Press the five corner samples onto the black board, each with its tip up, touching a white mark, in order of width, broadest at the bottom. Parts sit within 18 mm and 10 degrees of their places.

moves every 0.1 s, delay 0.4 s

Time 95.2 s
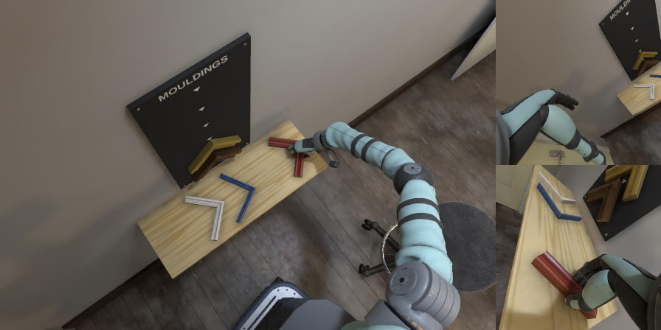C571 R545806364500600500401500515024t513521604i518557605m503558605e601719315 L462650212500600500575500434081t513510603i518411604m503411605e443638138

R490474490514490498500
R488474489515489498500
R487475490515488498500
R485476490516488497500
R484475488515489497500
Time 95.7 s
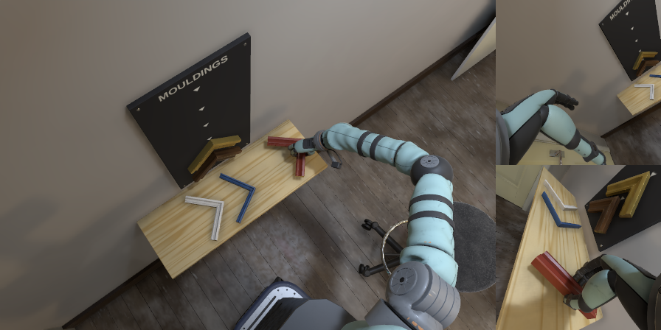C571 R545797362501600509400500509024t513521604i518557605m503558605e609708317 L462650212500600500575500434081t513510603i518411604m503411605e443638138

R483475487515489498500
R482475488516488498500
R482475490516488498500
R481475491516489498500
R480476491516489498500
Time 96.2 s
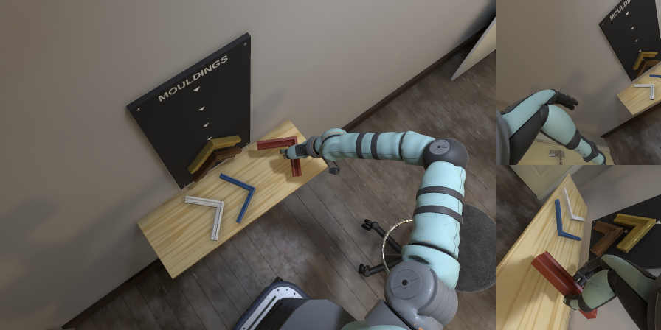C571 R537782358501592540401506487024t513521604i518557605m503558605e608692320 L462650212500600500575500434081t513510603i518411604m503411605e443638138

R479476491516489498500
R479477491516489498500
R479476491516489498500
R479476492516489498500
R479477493516489498500
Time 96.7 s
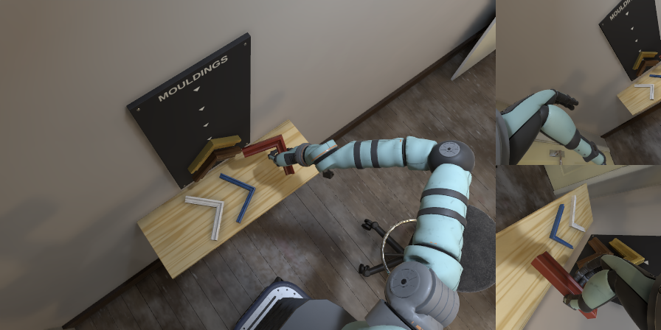C571 R526769353493576564406517469024t513521604i518557605m503558605e611693319 L462650212500600500575500434081t513510603i518411604m503411605e443638138

R479478493516488497500
R478478493515488497500
R478478494515489498500
R479478495516489498500
R480480495516489498500
